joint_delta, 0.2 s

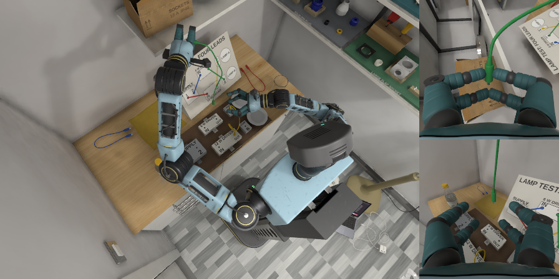R joints 12 45 -21 141 48 -47 98, 457 -59 298, 64 71 -28, 74 -67 0, 66, tips 19 -41 131, 19 41 131, -19 26 131, -19 -26 131. L joints 96 18 -31 76 72 -78 -2, 591 43 657, 63 -71 -31, -14 28 -95, 7, tips 19 11 109, 19 -12 108, -19 -6 107, -19 6 107. Torso joints 825. Base. Camera 104 354 1260, 27 -23 -94, -63 -77 0

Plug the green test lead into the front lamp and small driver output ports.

R500500500500500500500501t500500500m500500500r500500500 L500500500500500500500493t500496497i500507496m500505497r500495496 B500500500
